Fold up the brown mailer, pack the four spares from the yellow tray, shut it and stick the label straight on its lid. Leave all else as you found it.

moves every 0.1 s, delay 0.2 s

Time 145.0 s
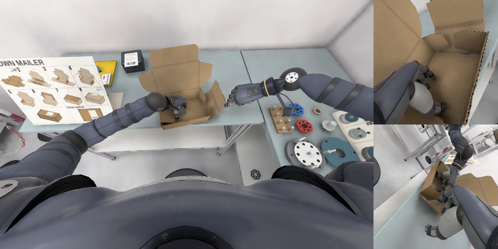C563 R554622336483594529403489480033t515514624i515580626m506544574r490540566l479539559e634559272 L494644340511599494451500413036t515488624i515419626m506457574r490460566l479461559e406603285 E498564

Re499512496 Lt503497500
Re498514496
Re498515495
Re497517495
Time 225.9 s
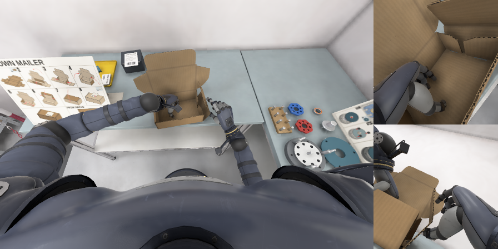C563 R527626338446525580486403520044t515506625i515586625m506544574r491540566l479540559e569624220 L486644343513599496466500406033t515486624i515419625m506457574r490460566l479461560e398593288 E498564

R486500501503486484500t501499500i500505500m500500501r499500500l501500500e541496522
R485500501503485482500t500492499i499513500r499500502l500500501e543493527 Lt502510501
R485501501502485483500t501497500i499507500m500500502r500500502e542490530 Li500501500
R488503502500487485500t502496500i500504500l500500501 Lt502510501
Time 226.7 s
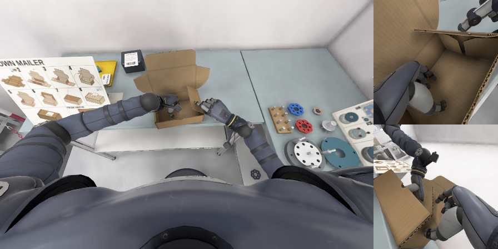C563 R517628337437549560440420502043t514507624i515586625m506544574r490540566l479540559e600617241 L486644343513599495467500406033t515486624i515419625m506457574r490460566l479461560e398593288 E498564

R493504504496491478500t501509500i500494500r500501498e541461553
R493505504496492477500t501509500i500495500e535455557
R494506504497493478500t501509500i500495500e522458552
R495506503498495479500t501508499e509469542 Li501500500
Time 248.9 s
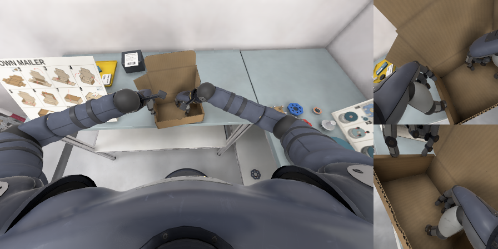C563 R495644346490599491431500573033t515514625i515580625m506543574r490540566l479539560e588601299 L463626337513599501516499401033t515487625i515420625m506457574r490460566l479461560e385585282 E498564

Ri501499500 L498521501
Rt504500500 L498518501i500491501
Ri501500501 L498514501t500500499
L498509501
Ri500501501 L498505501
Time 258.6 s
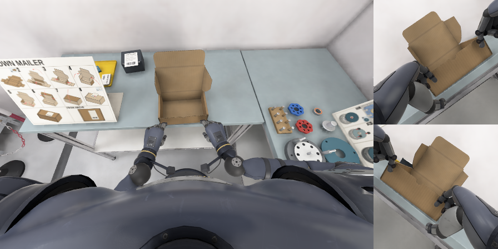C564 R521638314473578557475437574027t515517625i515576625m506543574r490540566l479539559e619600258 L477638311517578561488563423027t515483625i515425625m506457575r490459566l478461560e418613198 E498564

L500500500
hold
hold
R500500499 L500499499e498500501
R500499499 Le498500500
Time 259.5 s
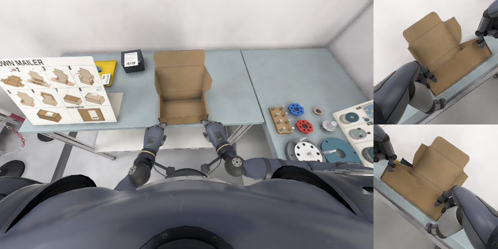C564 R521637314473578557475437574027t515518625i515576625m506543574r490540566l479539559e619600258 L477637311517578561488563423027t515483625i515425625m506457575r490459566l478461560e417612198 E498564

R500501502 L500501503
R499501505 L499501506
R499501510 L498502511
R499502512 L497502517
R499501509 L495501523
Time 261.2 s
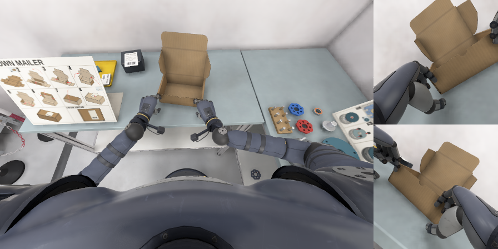C564 R512638346475578558477437574027t515518625i515575625m506543574r490540566l479539559e606605277 L465639353519578560486563424027t515483625i515425625m506457575r490459566l478461560e403617243 E498564

R490500531e485499520 L490500533500501500500
R490499531e484498521 L490500532
R491499532500501500500e483498518 L490500533500501500500
R491500531e482499517 L490500532
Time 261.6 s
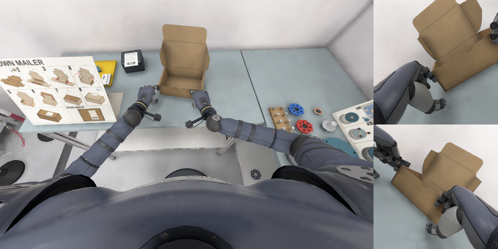C564 R507638362475578558478437574027t515518625i515575625m506543574r490540566l479539559e599604285 L460638370520578560484563424027t515483625i515425625m506457575r490459566l478461560e402614256 E498564

R491500531500501500500e482498517 L490499531
R491500531e481498517 L493500525500501500500
R491499531500501500500e481497516 L495499517
R492499527e482497514 L497499502
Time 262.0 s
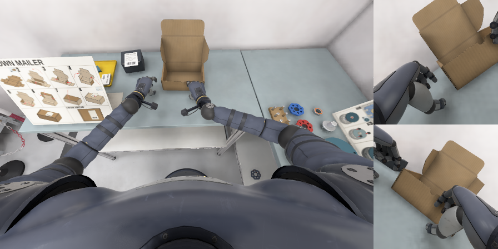C564 R503639375476578558479437575027t515517625i515575625m506543574r490540566l479539559e590604292 L456639382520578560484563424027t515483625i515425625m506457575r490459566l478461560e402610267 E498564

R493499522e485497511 L499498487
R496499512e491498507 L502496472
R498499503 L503495460499499500500
R500498493 L506494449498499501500
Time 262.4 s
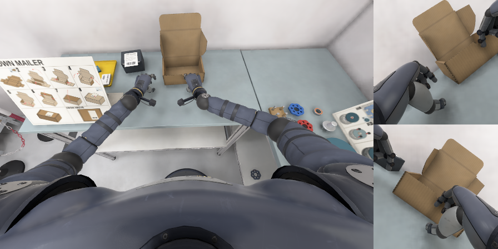C564 R500639386477578558479437575027t515518625i515575625m506543574r490540566l479539559e584603297 L455638381521578560483563424027t515483625i515425625m506457575r490459566l478461560e400610263 E498564

R502497485 L507492441498499501500e486500458
R510493478497501501500 L508491437498499501500
R519489472494501503500 L508492436497499501500
R534484470490501505500e543482488 L506495437496498502500
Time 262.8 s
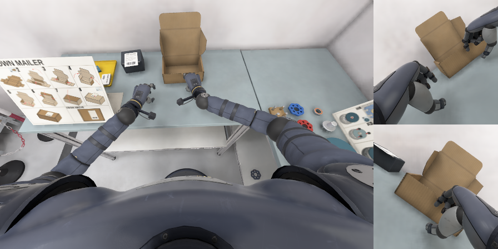C564 R501637382477578558479438576027t515517625i515576625m506543574r490540566l479539559e588603295 L458635357519579558484561422027t515483625i515425625m506457575r490459566l478461560e394611244 E498564

R546482470485501506500e552471487 L502500438494496504500
R552480469483501506500e555464482 L496508439492494505500
R553479468483501507500e554459478 L489515441490491506500e498487457
R553479468483502507500e551454474 L486522446488490507500e501488461
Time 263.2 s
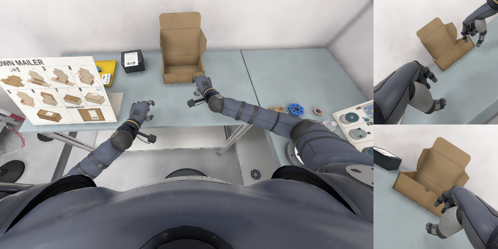C564 R517631368471585544485451586027t515518625i515576625m506543574r490540566l479539559e609592288 L459634329513584553485554417027t515483625i515425625m506457575r490459566l478461560e392607223 E498564

R553479469483502507500 L487529452488491507500e506491465
R553479469482501507500 L491542467490492506500e513499473
R553480469482501507500 L495554481492494505500e520509484
R552481470483501506500 L498559490493496504500e522514492
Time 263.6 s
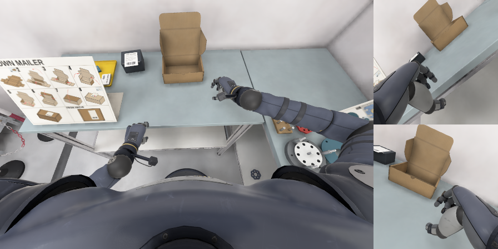C564 R543621351462591519492476597027t515518625i515576625m506543574r490540566l479539559e630571275 L453648305497593537494537407027t515483625i515425625m506457575r490459566l478461560e394604209 E498564

R550482471484501506500 L499559494494496504500e523516498
R548482473485501507500 L499558495495496503500e524517501
R546482474485502507500 L499558495495496503500e524517503
R537485479488501505500 L499560495494496503500e526517506
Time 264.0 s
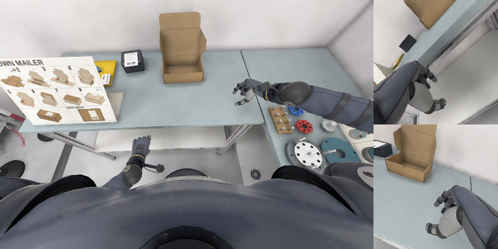C564 R562614339455589500495497600027t515518625i515576625m506543574r490540566l479539559e639550255 L452671302490595529497529404027t515483625i515425625m506457575r490459566l478461560e405611207 E498564

R524490487492500504500 L499562495494496503500e528518510
R512495495 L498557496494496503500
R504498499 L499547497495497502500
L499530498497498501500
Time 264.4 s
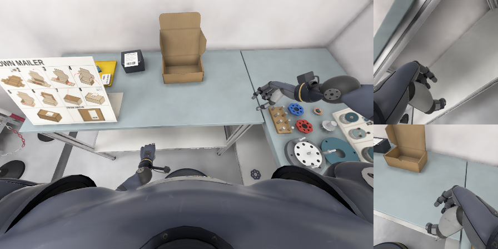C564 R575608330449585488496512599027t515518625i515576625m506543574r490540566l479539559e640543245 L451701299483597519503520402027t515483625i515425625m506457575r490459566l478461560e416618211 E498564

L499512498
L500502499
hold
L500500500
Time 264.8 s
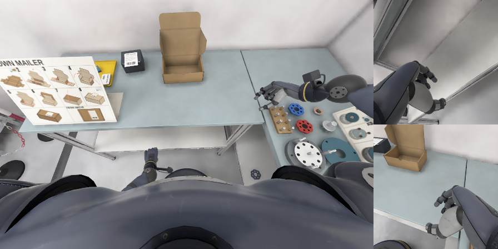C564 R576608330449585488496512599027t515518625i515576625m506543574r490540566l479539559e640543244 L450709298482597516504517402027t515483625i515425625m506457575r490459566l478461560e421621213 E498564

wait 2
B500500503
B501500510
B502500519
B502500529
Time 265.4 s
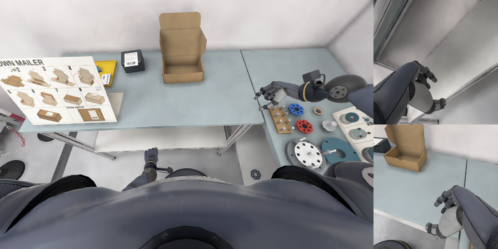C564 R576608330449585488496512599027t515518625i515576625m506543574r490540566l479539559e640543245 L450709298482597516504517402027t515483625i515425625m506457575r490459566l478461560e421621213 E498564

R499500501 L499501500 B503500538
B503500546
B504500553
R499500501 B505500561
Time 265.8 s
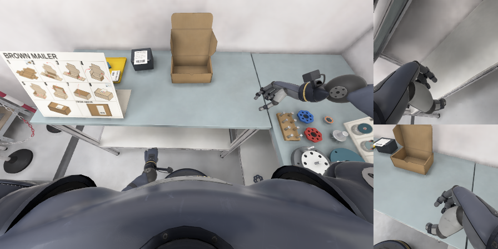C564 R576608330449585488496512599027t515518625i515576625m506543574r490540566l479539559e640543247 L450709298482597516504517402027t515483625i515425625m506457575r490459566l478461560e421621211 E498564

R499500501 B505500567
L499500500 B505500571
B506500574
B506500577
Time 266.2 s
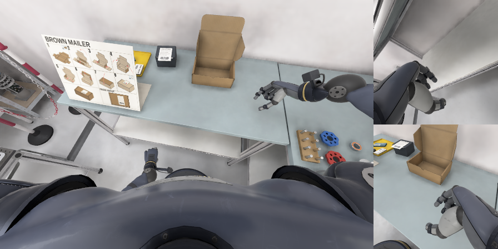C564 R575608330449585488496512599027t515518625i515576625m506543574r490540566l479539559e639543249 L450709298482597516504517402027t515483625i515425625m506457575r490459566l478461560e421620210 E498564

R499500500 B506501579
B506501580
B506501579
B506501577
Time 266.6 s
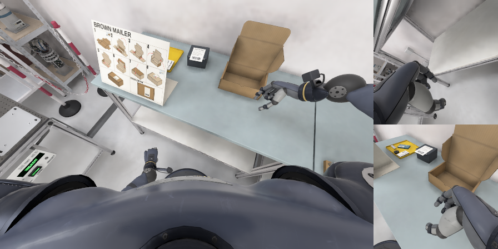C564 R575608330449585488496512599027t515518625i515576625m506543574r490540566l479539559e639543250 L450709298482597516504517402027t515483625i515425625m506457575r490459566l478461560e421620210 E498564

B506501573
B505500569
B505500564
B504500558
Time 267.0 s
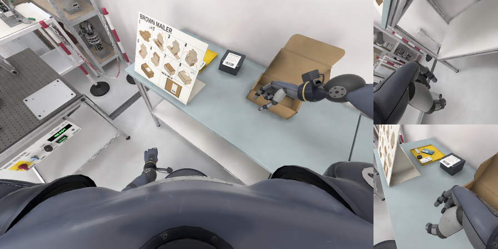C564 R575608330449585487496512599027t515518625i515576625m506543574r490540566l479539559e640543245 L450709298482597516504517402027t515483625i515425625m506457575r490459566l478461560e420620212 E498564

B504500551
R501499499 B503500543
B503500534
L501500500 B502500525
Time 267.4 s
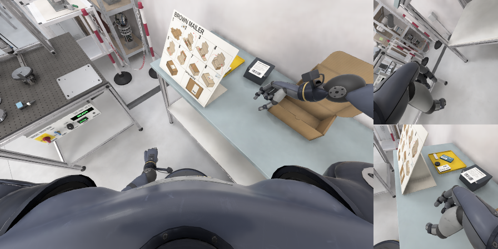C564 R575608330449585487496512599027t515518625i515576625m506543574r490540566l479539559e640543247 L450709298482597516504517402027t515483625i515425625m506457575r490459566l478461560e421620211 E498564

B501500516
R501500499 B501500507
B506500497
B518500486
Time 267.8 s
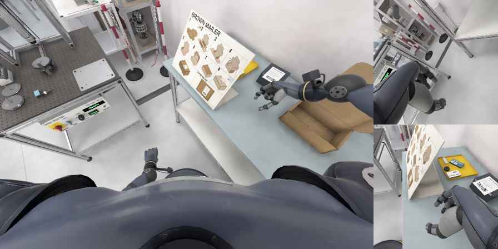C564 R576608330449585488496512599027t515518625i515576625m506543574r490540566l479539559e640543245 L450709298482597516504517402027t515483625i515425625m506457575r490459566l478461560e421621213 E498564

B531500476
L501501504 B543499467
R501502504499500500500 B552498460
B557498457
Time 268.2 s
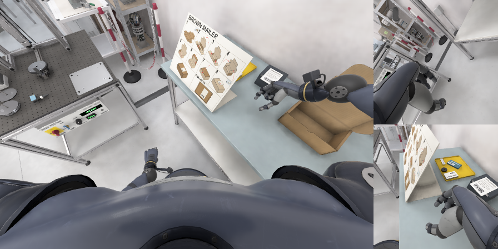C563 R576608330449585488496512599027t515518625i515576625m506543574r490540566l479539559e640543246 L451709299482597517504518402027t515483625i515425625m506457575r490459566l478461560e421621218 E498564

B560498456
B560498456
B556498458
B549498463
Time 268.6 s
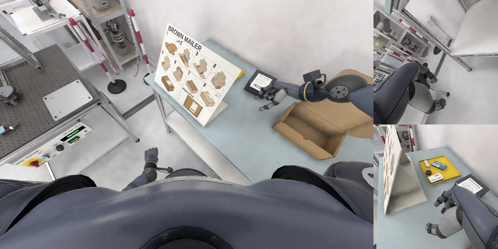C564 R576608330449585487496512599027t515518625i515576625m506543574r490540566l479539559e640543244 L451709298482597516504517402027t515483625i515425625m506457575r490459566l478461560e421621213 E498564

B539499471
R500499497 B527499481
B514499490
R499499497 L499499497
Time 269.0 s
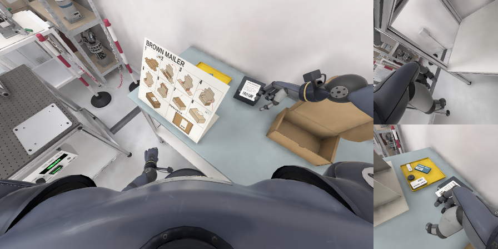C564 R576608329449585487496513599027t515518625i515576625m506543574r490540566l479539559e640543243 L451709298482597516504517402027t515483625i515425625m506457575r490459566l478461560e421621213 E498564

hold
hold
R500500501 L500500501
hold
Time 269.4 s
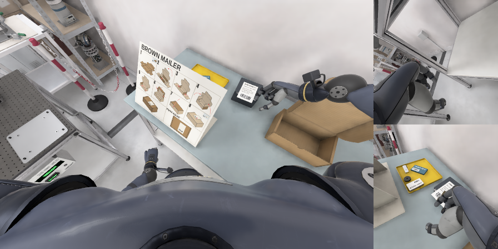C563 R576608330449585488496512599027t515518625i515576625m506543574r490540566l479539559e640543245 L451709298482597516504517402027t515483625i515425625m506457575r490459566l478461560e421621213 E498564

hold
hold
hold
E491497
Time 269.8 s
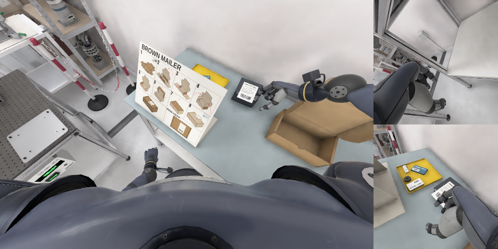C564 R576608330449585487496512599027t515518625i515576625m506543574r490540566l479539559e640543245 L450709298482597516504517402027t515483625i515425625m506457575r490459566l478461560e421621213 E498564

E467491
E434481
E402472
E381466
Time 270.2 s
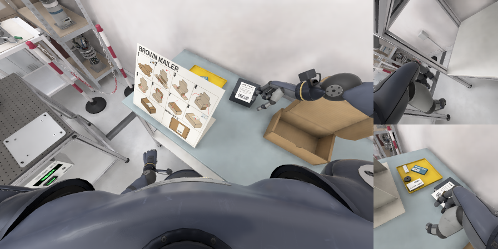C562 R568608335450585484488512599027t515518625i515576625m506543574r490540566l479539559e639543255 L446710294481597515512517402027t515483625i515425625m506457575r490459566l478461560e423621206 E493563

E375465
E385468
E410475
E445485
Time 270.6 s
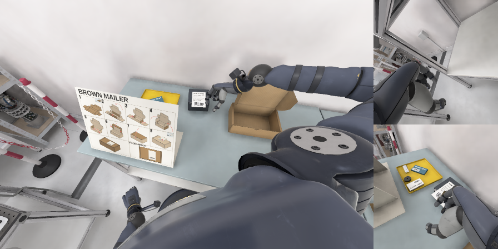C553 R505611353467585459437512577027t515518625i515576625m506543574r490540566l479539559e607546323 L423712252476597502562517424027t515483625i515425625m506457575r490459566l478461560e451623166 E461554

hold
hold
hold
hold
